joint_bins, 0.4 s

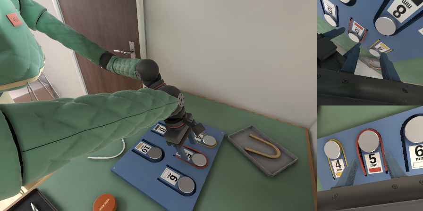R joints 65 85 -89 115 -125 61 99, 630 -613 56, 31 -19 -93, -82 -56 -16, 58. L joints 49 -9 -72 86 34 -64 47, 636 -496 102, 27 -63 -72, 64 68 -35, 44. Torso joints 776. Camera 402 -900 500, 31 75 -59, 92 -39 -1

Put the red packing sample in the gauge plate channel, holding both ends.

129 112 127 115 126 154 122 135 128 131 129 136 125 120 136 102 128
